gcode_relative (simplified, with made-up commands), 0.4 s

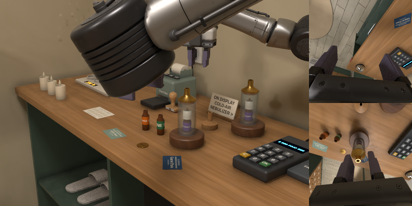R 570 -286 1151, 1 0 -100, -98 -22 -1, 33. L 487 138 1186, 0 0 -100, 0 -100 0, 94. Base. Camera 11 806 1420, 52 -79 -31, -84 -55 -1

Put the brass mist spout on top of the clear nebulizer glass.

T1 G91 G1 X-0.7 Y-2.2 Z0.1
